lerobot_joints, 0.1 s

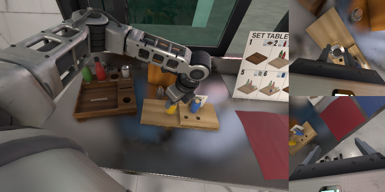R joints 131 72 -112 139 -92 82 -114, 366 -247 255, 43 0 -90, 0 -100 0, 110. L joints 90 27 -103 99 79 -88 142, 445 124 81, 9 22 -97, 92 -38 0, 41. Torso joints 472. Base. Head 32 47. Camera 108 42 475, 58 37 -73, 54 -84 0
{"right_j1.pos": 131.2, "right_j2.pos": 72.0, "right_j3.pos": -111.7, "right_j4.pos": 139.0, "right_j5.pos": -92.1, "right_j6.pos": 82.0, "right_j7.pos": -114.0, "right_grip.pos": 100, "left_j1.pos": 89.6, "left_j2.pos": 26.8, "left_j3.pos": -103.2, "left_j4.pos": 99.4, "left_j5.pos": 78.6, "left_j6.pos": -87.9, "left_j7.pos": 141.7, "left_grip.pos": 37, "t1.pos": 472.1, "forward.pos": 0.0, "left.pos": 0.0, "turn_left.pos": 0.0, "pan.pos": 32.4, "tilt.pos": 47.0}

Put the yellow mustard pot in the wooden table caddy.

{"right_j1.pos": 131.0, "right_j2.pos": 72.0, "right_j3.pos": -111.9, "right_j4.pos": 139.1, "right_j5.pos": -92.6, "right_j6.pos": 81.8, "right_j7.pos": -113.8, "right_grip.pos": 100, "left_j1.pos": 91.2, "left_j2.pos": 35.1, "left_j3.pos": -103.0, "left_j4.pos": 103.7, "left_j5.pos": 79.0, "left_j6.pos": -88.6, "left_j7.pos": 140.4, "left_grip.pos": 32, "t1.pos": 474.0, "forward.pos": -0.1, "left.pos": 0.0, "turn_left.pos": 0.0, "pan.pos": 32.2, "tilt.pos": 46.9}
